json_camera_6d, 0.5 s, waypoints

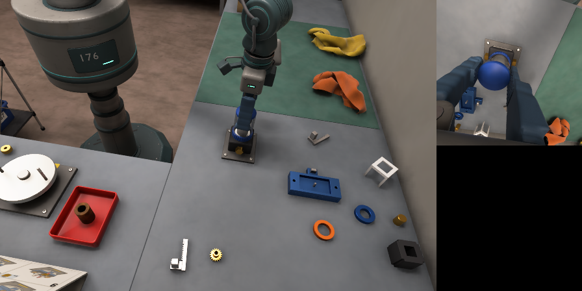R 73 -89 701, -7 64 77, 23 -74 63, 50. Camera 1390, 6 -64 -77
{"arm": {"position": [0.073, -0.089, 0.701], "rotation": [-0.971, -0.223, 0.089, 0.228, -0.740, 0.633], "gripper": 0.050}}

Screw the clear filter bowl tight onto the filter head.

{"arm": {"position": [0.092, -0.072, 0.688], "rotation": [-0.145, -0.763, 0.629, 0.987, -0.071, 0.141], "gripper": 0.042}}
